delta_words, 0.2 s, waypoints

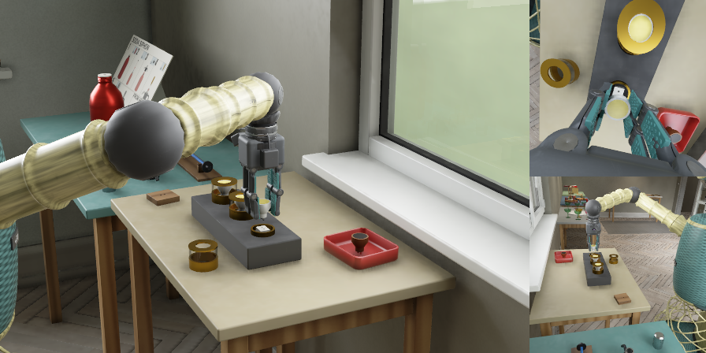R -10 637 1674, 0 100 -1, 92 0 39, 31. Camera 746, 0 32 95, 100 1 0

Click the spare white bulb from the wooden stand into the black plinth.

R down 14 tipaway 0 close 9
